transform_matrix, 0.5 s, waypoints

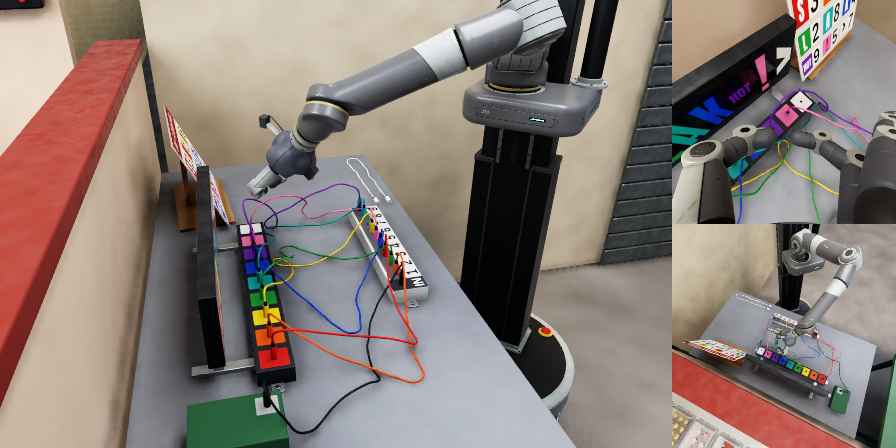R 604 -376 1005, -4 -63 -77, -100 3 3, 16, tips 0 -21 158, 30 122 159, 0 19 160, -30 125 157. Base. Camera 1479 369 1535, -74 -47 -48, -53 85 -1
matrix: -0.008 -0.999 -0.039 0.604 -0.774 0.031 -0.633 -0.376 0.633 0.025 -0.773 1.005; gripper: 0.016; thumb: 0.000 -0.021 0.158; index: 0.030 0.122 0.159; middle: 0.000 0.019 0.160; ring: -0.030 0.125 0.157
base: 0.000 0.000 0.000

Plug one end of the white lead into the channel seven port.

matrix: 0.439 -0.897 0.050 0.510 -0.837 -0.429 -0.340 -0.367 0.327 0.108 -0.939 1.097; index: 0.030 0.126 0.155
